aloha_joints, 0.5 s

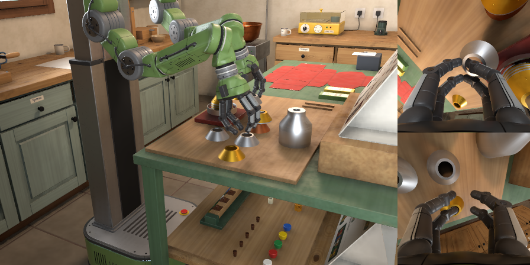R joints 3 0 37 77 142 115 143, 587 -227 86, 33 -1 -94, 94 -7 33, 26, tips 18 -21 146, 18 21 146, -18 21 147, -18 -20 146. L joints -28 -19 72 50 117 123 -150, 500 72 92, 23 28 -93, -62 -70 -36, 0, tips 19 5 147, 18 -10 146, -18 -5 146, -18 5 145. Torso joints 731. Base. Camera 974 -1160 481, -46 80 -38, 87 49 -3
[-0.496, -0.324, 1.265, 0.876, 2.035, 2.139, -2.613, 0.00, 0.019, 0.005, 0.147, 0.018, -0.010, 0.146, -0.018, -0.005, 0.146, -0.018, 0.005, 0.145, 0.060, -0.008, 0.648, 1.341, 2.480, 2.014, 2.490, 0.21, 0.018, -0.021, 0.146, 0.018, 0.021, 0.146, -0.018, 0.021, 0.147, -0.018, -0.020, 0.146, 0.731, 0.000, 0.000, 0.000]

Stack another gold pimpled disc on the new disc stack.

[-0.607, 0.138, 0.992, 0.615, 2.081, 1.989, -2.533, 0.00, 0.019, -0.007, 0.141, 0.018, 0.007, 0.139, -0.018, 0.009, 0.139, -0.018, -0.008, 0.139, 0.188, 0.015, 0.624, 1.269, 2.520, 1.938, 2.500, 0.21, 0.018, -0.022, 0.147, 0.018, 0.021, 0.147, -0.018, 0.021, 0.147, -0.018, -0.020, 0.146, 0.730, 0.000, 0.000, 0.000]
